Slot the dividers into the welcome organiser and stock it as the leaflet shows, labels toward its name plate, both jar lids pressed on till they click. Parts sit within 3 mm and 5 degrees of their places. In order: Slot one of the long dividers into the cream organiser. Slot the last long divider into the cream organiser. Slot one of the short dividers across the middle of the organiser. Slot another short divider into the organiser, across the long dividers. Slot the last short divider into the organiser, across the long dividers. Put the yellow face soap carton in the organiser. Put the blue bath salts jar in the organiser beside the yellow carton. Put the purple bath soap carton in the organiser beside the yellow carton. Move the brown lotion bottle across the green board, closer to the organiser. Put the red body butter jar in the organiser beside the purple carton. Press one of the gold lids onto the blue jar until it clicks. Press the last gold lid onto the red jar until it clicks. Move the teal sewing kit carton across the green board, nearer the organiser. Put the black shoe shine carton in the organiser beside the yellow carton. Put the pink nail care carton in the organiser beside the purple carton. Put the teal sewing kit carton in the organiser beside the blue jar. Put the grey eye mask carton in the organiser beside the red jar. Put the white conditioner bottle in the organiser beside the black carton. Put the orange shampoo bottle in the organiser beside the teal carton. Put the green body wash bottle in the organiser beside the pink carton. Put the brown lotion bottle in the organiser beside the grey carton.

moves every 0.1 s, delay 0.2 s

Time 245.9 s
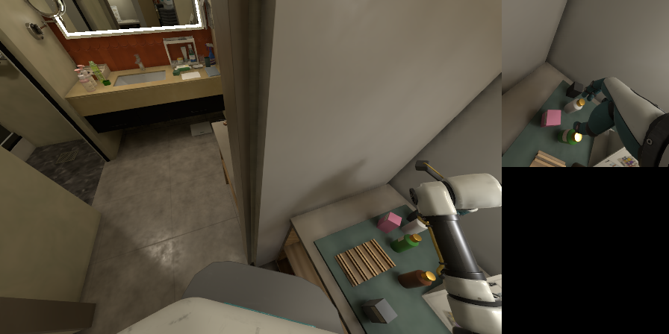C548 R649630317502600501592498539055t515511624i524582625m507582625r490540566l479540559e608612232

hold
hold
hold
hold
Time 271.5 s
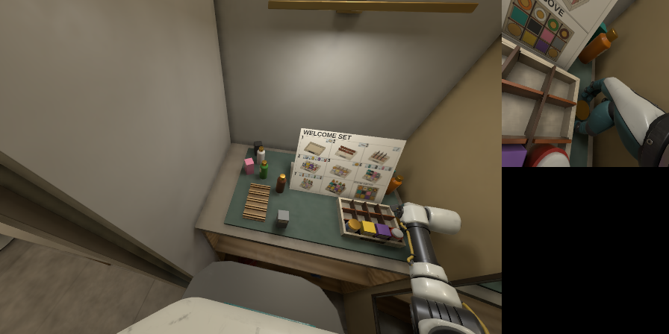C548 R664675327513599493548500588051t515514625i524581626m506580626r490540566l478539559e599618245

Rt500504500m500494500
Rt499504500i500494500m500494500
Rt499500500i500493500m500499500
Ri500493499
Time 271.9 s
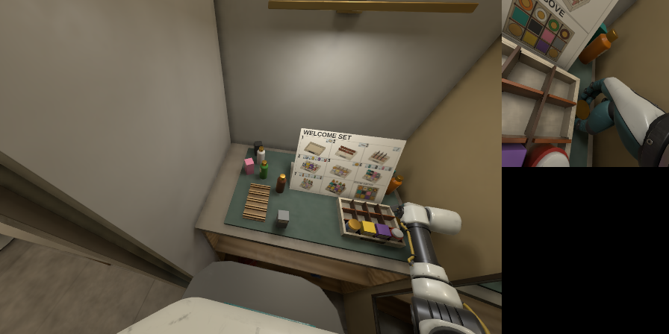C548 R664675327513599493548500588042t516518625i524578626m506573626r490540566l478539559e599618245

Ri500491499m500500499
Ri500493499
Rt500503500i499499500m500498500
Rt501508499i499498499m500496499r500500499l501501500
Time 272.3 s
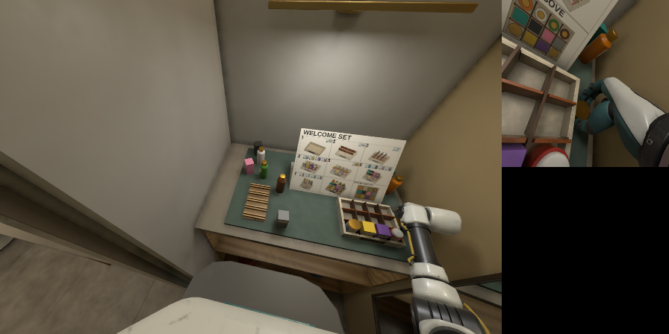C548 R664675327513599493548500588040t515517625i524572626m506572626r490540566l478539559e599618245

Rt501512498i499496499m500495499r500500497l501501498
Rt501510498
Ri499494499m500495498r500500497l501500497
Rr500500497
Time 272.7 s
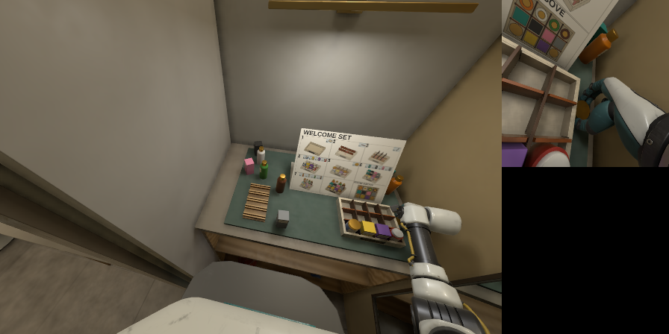C548 R664675327513599493547500588037t515519624i524571625m506571625r490540564l479539558e599618245

Rl500500498
Rt500510499m500495499r500500497l500500498
R499498499
R499491499500501500500r500501497l500501498
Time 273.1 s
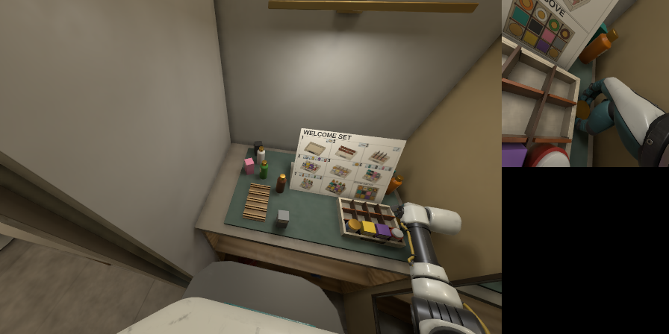C548 R664675327513599493547500588037t515519624i524571625m506571625r490540561l479539555e599618245

R499482499
R496470497
R490462493499501500500i500495499r500501498l500501498
R480458485499502500500
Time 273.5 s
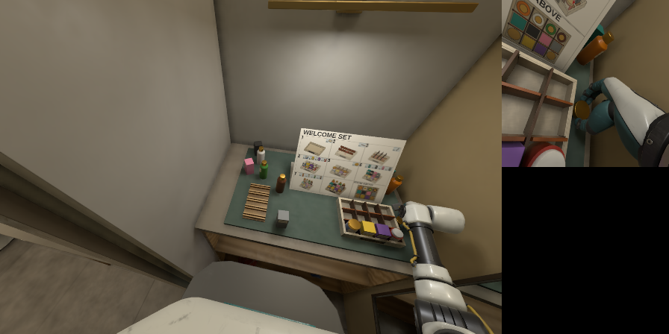C548 R664671327513599493548500588037t515519625i524571625m506571625r490541558l479540553e600617243

R470459477499503500500
R461471470499503500500r499502499
R458484468500503500500
R466499474
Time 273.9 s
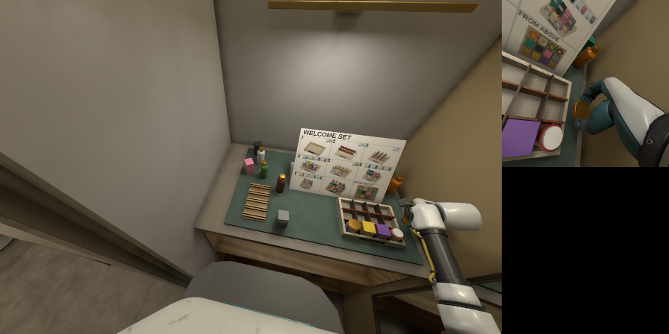C548 R655656320513599492551500586037t515519625i524570625m507571625r490542556l478541551e605615231

R477506483501501501500
R489506492
hold
hold
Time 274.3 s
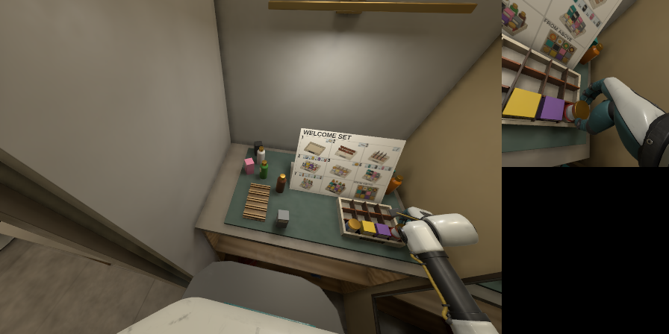C548 R644656311513599493553499585037t515519625i524570625m507571625r490543556l478541551e607612215

hold
hold
R499499501
R499500501499500501500
R499502501
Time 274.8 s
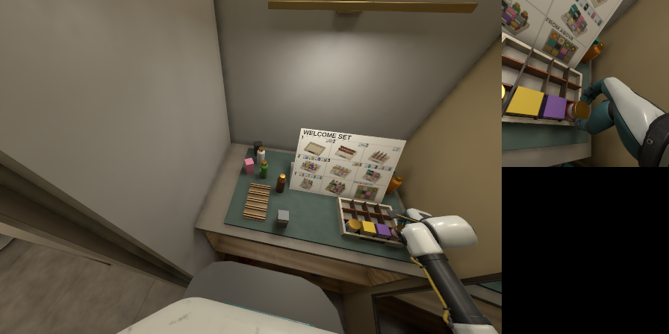C548 R644656310513599492553500585037t515519625i524570625m507571625r490543556l478541551e607612214

R499502501
R499503501
R499503501
R499504500
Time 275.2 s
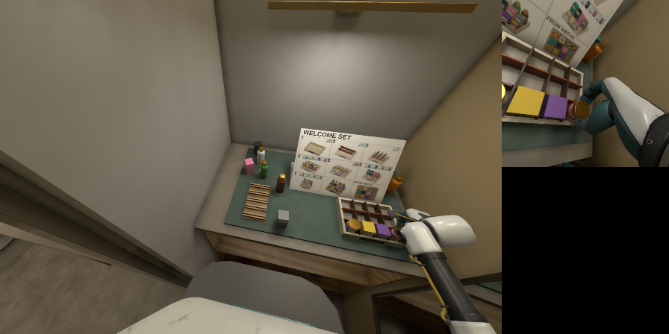C548 R644657311512599491553501585037t515519625i524570625m507571625r490543556l478541551e606613215

R499504500
R499505500
R499504500
R499502500
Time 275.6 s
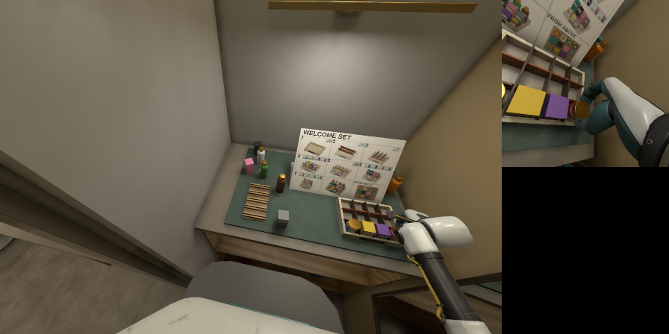C548 R644659311512599491553501585037t515519625i524570625m507571625r490543556l478541551e605614216

hold
hold
hold
R499500501t502512498m499494498
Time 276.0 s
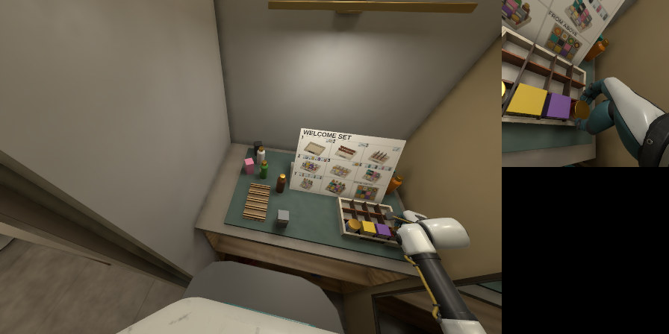C548 R644661311512599492553501585037t515519625i524570625m507571625r490543556l478541551e604615216

R499502501500499500500t502519496i498491498m499491497r500500501l500500501
R499503500t502522495i498490498m499490497
R499504500i499489498m500490497
R499505500r500500499l501500499
R499507500
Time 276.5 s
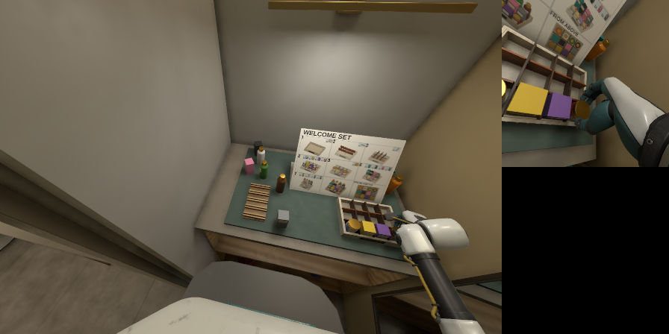C548 R644662311512599492552501585036t515520624i524570625m505570625r490543557l478541552e604615216

R500508500
R500508499
hold
hold
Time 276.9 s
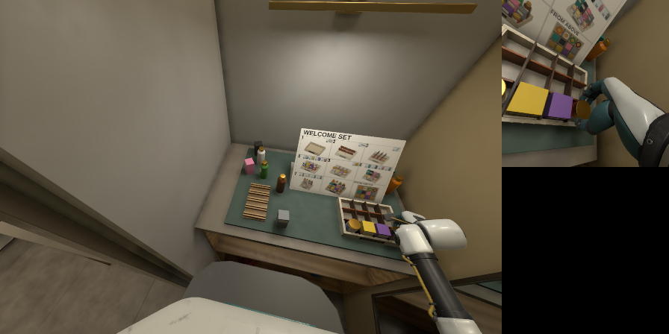C548 R644663311512599492552500585035t515519624i524569625m506569625r490543556l478541551e604616217

R499503500
R499501500
R499499500
R499497499
hold
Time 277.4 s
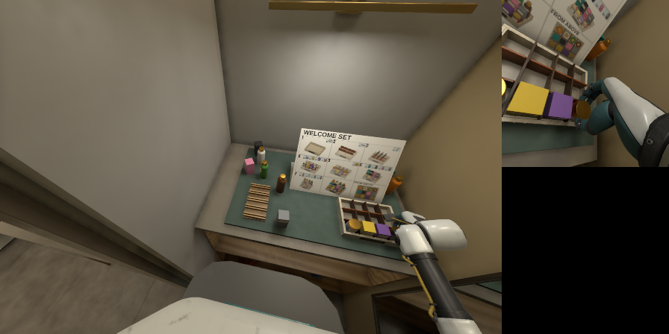C548 R644663311512599492552501585035t515519624i525569625m506570625r490543556l478541551e604616217

R499498500
hold
hold
Rt501511498i499495499m500495499
Rt500499500i500499500m500499500
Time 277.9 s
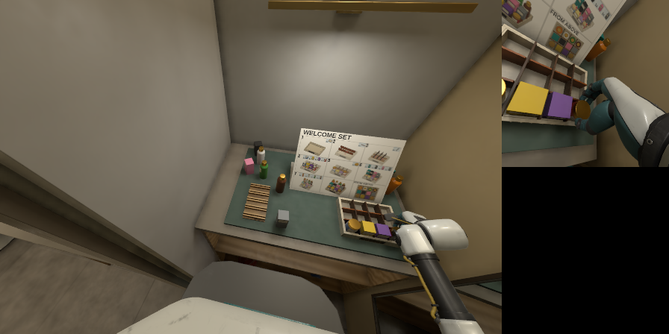C548 R644662311512599492552501585035t515519624i525569626m506570625r490543556l478541551e604615216

Rt500498500i500502500m500502500
Rt500496500i500504500m500504500
Rt500492500i500513500m500511500r500499502l500499501
Rt500492500i499511500m500510500r500497503l500498505
Rt500497500r500498506
Rt500501500i499501500r500499504
